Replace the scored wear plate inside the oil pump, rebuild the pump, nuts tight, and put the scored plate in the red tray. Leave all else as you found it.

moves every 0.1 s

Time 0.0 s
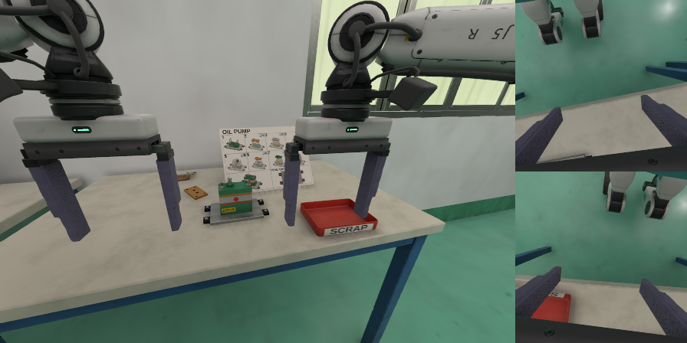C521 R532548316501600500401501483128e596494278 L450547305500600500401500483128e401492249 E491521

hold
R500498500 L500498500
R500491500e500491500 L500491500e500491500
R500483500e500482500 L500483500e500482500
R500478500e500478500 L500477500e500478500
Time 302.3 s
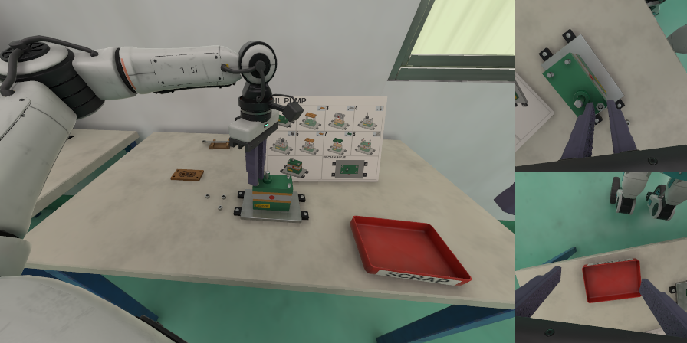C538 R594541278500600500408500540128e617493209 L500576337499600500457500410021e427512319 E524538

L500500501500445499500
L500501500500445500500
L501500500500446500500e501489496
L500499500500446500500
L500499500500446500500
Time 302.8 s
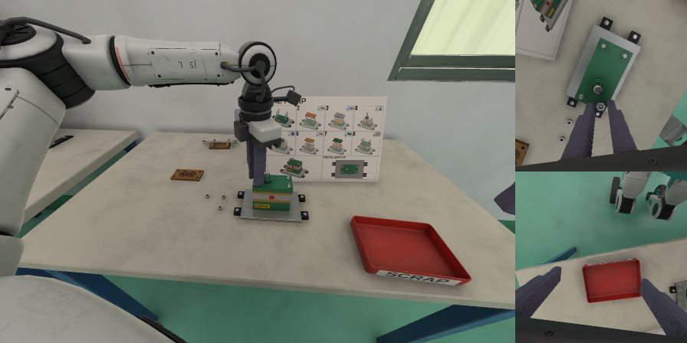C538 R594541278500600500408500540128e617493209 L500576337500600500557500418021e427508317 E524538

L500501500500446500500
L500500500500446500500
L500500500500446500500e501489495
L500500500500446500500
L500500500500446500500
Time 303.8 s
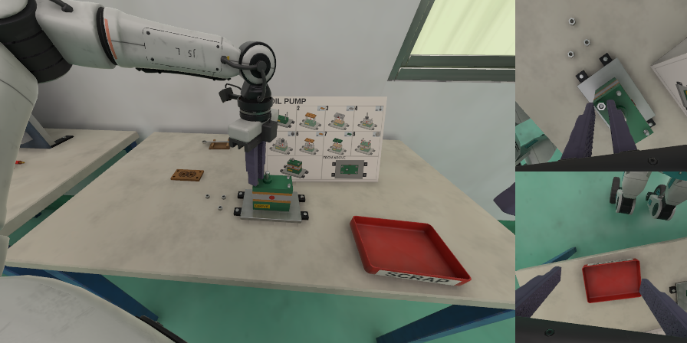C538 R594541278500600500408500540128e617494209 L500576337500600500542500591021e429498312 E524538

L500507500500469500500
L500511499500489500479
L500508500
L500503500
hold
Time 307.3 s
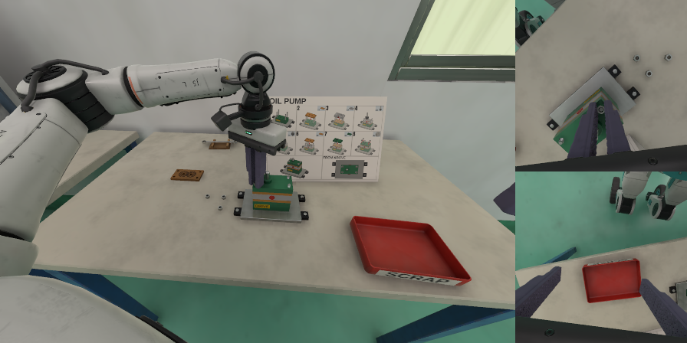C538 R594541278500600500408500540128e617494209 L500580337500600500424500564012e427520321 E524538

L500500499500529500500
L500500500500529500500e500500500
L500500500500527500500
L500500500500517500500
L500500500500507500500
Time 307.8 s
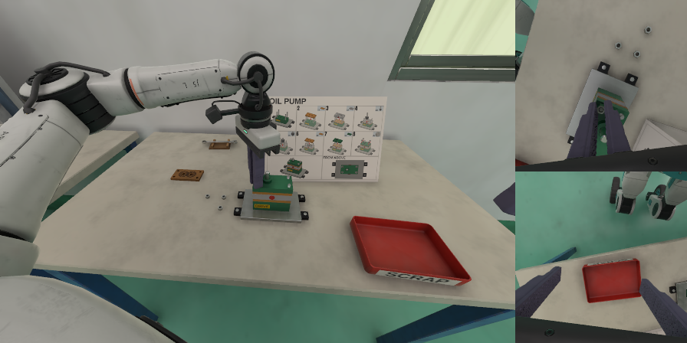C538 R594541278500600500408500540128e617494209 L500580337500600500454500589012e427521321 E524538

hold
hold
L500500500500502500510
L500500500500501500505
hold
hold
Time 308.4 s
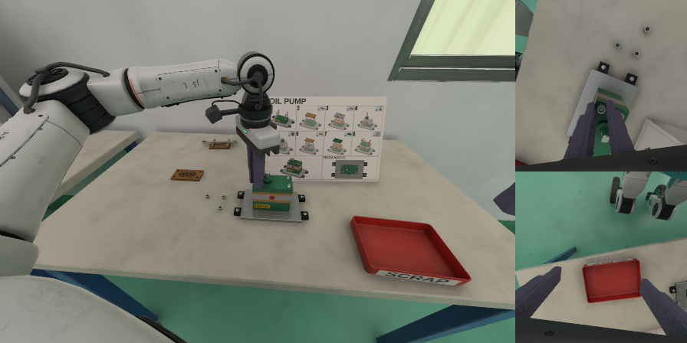C538 R594541278500600500408500540128e617494209 L500580337500600500456500590017e427521321 E524538

L500493500500501500500
L500481500
L499474500500497500500
L497473500500490500500
L492483503500477500500
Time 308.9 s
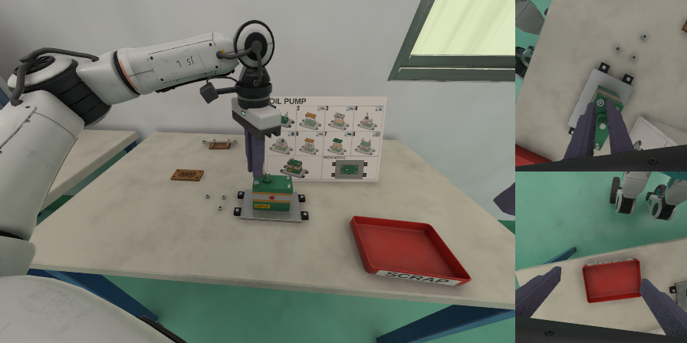C538 R594541278500600500408500540128e617494209 L499569337500600500446500584017e427517320 E524538

L486499507500462500500e489496496
L482512509500453500508e484501496
L482517508500450500500e484503496
L482518507500450500500e485503496
L483518507500450500500
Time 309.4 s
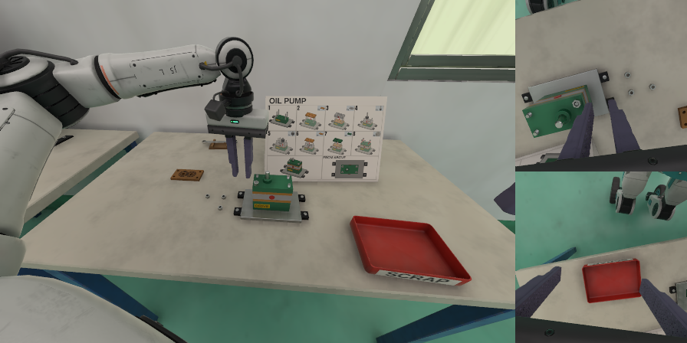C538 R594541278500600500408500540128e617494209 L489576342500600501400500509025e419517318 E524538

L484518507500450500500
L484519507499450500500
L485520507500449500500
L485519507500449500500e488504496
L485519507500450500500e489503496
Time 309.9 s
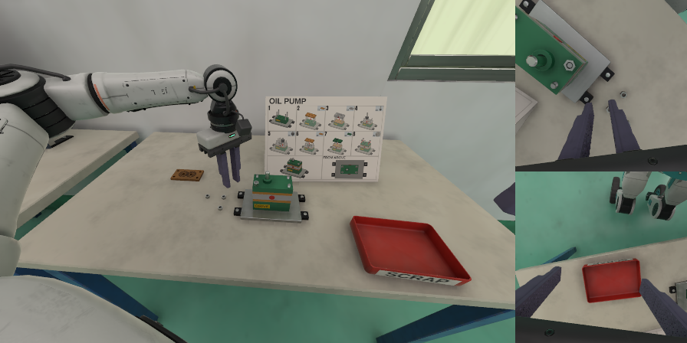C538 R594541278500600500408500540128e617494209 L481586345500600500429500429025e412521316 E524538

L485520507500450500500e489505496
L487521506500450500500e490505496
L488521505500449500500
L489521505501451500500
L490521504501454500500
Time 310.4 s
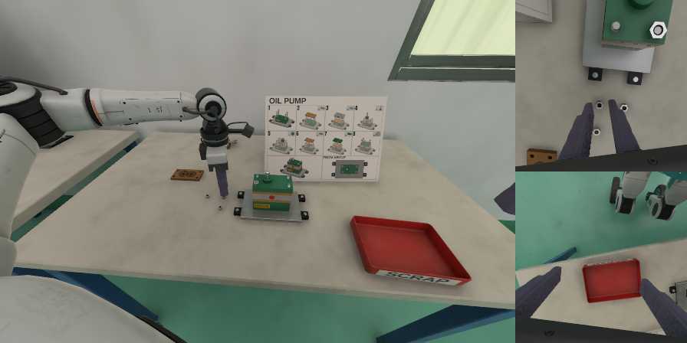C538 R594541278500600500408500540128e617494209 L474597348500600500518500402025e407524315 E524538

L494516502500466500500
L498507501500484500500
L500501501
hold
L500500500
L500503500
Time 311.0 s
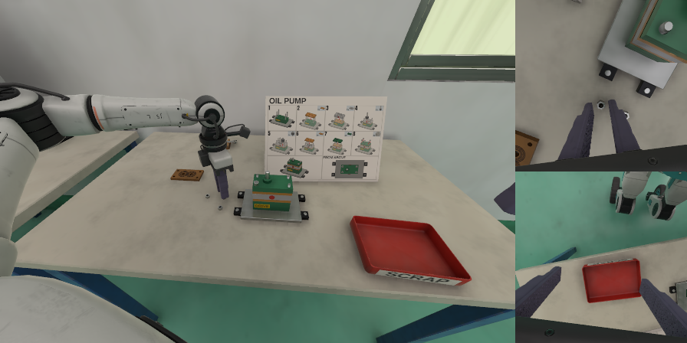C538 R594541278500600500408500540128e617493209 L473601349500600500548500412025e407526314 E524538

L500509500500502500500
L500511500
L500510500
L500507500
hold
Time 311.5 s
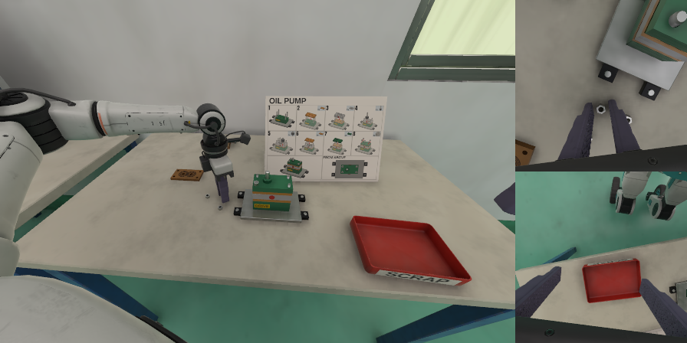C538 R594541278500600500408500540128e617493209 L473606349500600500546500411025e407527315 E524538

hold
L500500500500500500475
hold
hold
hold
hold
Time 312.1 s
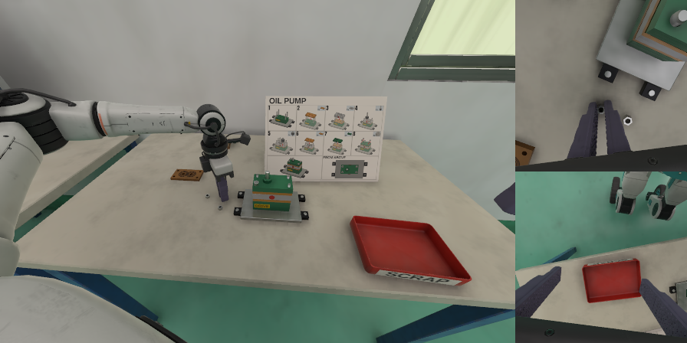C538 R594541278500600500408500540128e617493209 L473606349500600500546500411012e407527315 E524538

hold
L500498500
L500492500
L500486500
L500483500
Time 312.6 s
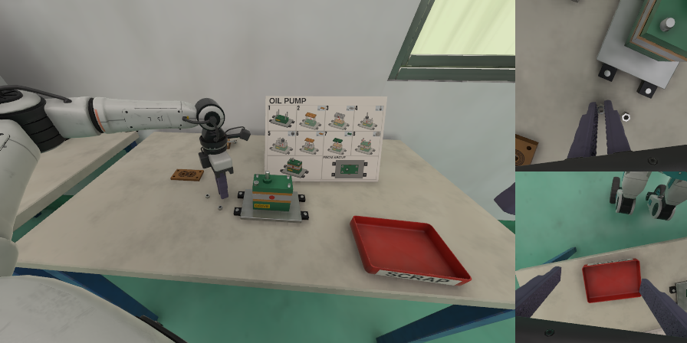C538 R594541278500600500408500540128e617494209 L473602349500600500546500411012e406526315 E524538

L500485500
L500491500
L500497500e500495499
hold
hold
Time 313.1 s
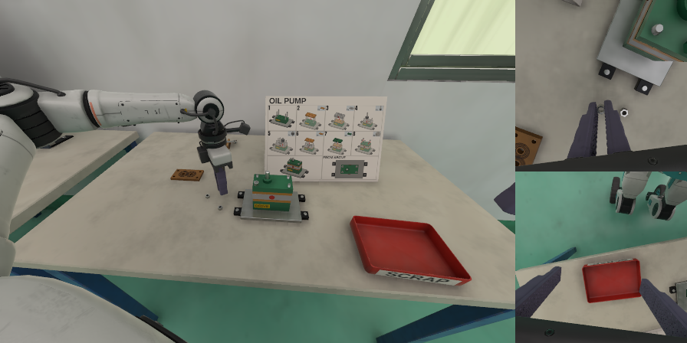C538 R594541278500600500408500540128e617493209 L472599349500600500546500411012e406524314 E524538

L502488500500486500500
L505475500500470500500
L510467499500460500500
L516464498500454500500
L524466498500451500500e520478503
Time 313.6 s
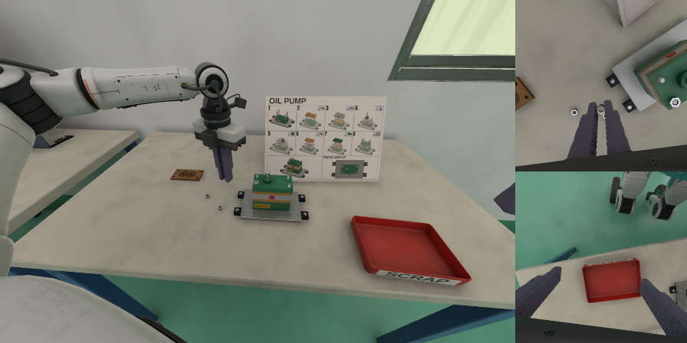C538 R594541278500600500408500540128e617493209 L478583349500600500591500459012e410519314 E524538

L529470497500450500500e526476504
L532474497500450500500e529479504
L535478496500451500500e531481503
L538482496500451500500e534482502
L540484496500450499500
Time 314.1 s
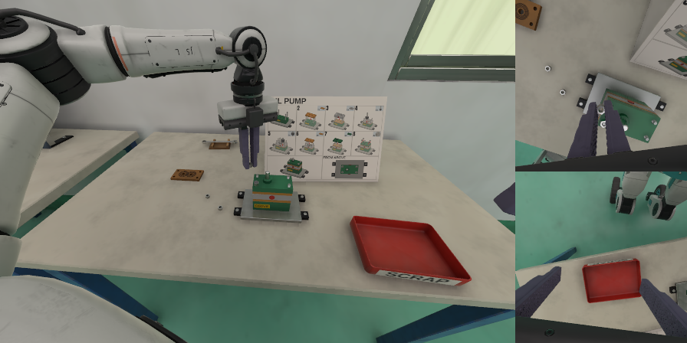C538 R594541278500600500408500540128e617494209 L498571347500600500586500551012e427507316 E524538

L541488496500450499500
L541492496500451500500
L540495496500452500500
L538499497500455499500
L529506498500463499500
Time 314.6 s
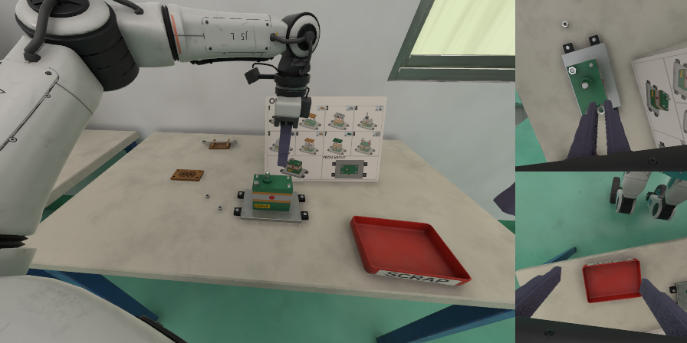C538 R594541278500600500408500540128e617493209 L519568345500600500513500599012e449501316 E524538

L519511498500473500500
L509508499501485500500
hold
hold
hold
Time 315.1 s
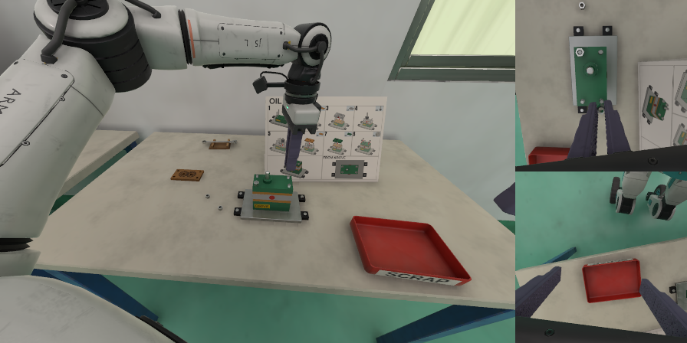C538 R594541278500600500408500540128e617494209 L523570344500600501494499600012e454502315 E524538

L500510500499495500500
L500520500499491500500
L499521501
L500515501500503499500
L500509500500523499500e498504502
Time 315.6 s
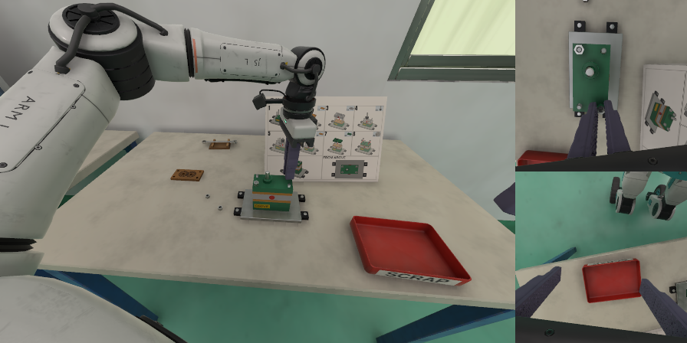C538 R594541278500600500408500540128e617494209 L523578344500600499489501599012e453505317 E524538

L500503500501545500500
L500502500501554500500
L500502500500556500500
L500502500500557500500
L500502499500557500500
